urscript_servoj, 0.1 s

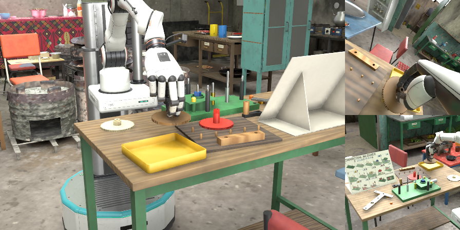R joints 2 37 68 -11 46 -12, 841 2 97, -2 0 -100, 100 -2 -2, 14, tips 22 49 176, 34 83 178, 9 84 177, -14 61 79, -31 59 73. Torso joints 405. Base. Camera 1936 -417 440, -89 34 -29, 36 93 -1
servoj([0.0271, 0.6480, 1.1820, -0.1992, 0.8007, -0.2161])
rq_move(229)
set_thumb([0.022, 0.049, 0.176])
set_index([0.034, 0.083, 0.178])
set_middle([0.009, 0.084, 0.177])
set_ring([-0.014, 0.061, 0.079])
set_little([-0.031, 0.059, 0.073])
set_torso([0.405])
set_base([0.000, 0.000, 0.0000])

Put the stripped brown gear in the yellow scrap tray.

servoj([0.0658, 0.7616, 1.0483, -0.1842, 0.8034, -0.2536])
rq_move(254)
set_thumb([0.023, 0.071, 0.168])
set_index([0.031, 0.071, 0.174])
set_middle([0.008, 0.074, 0.172])
set_ring([-0.015, 0.061, 0.079])
set_little([-0.030, 0.059, 0.073])
set_base([0.000, 0.000, -0.0003])
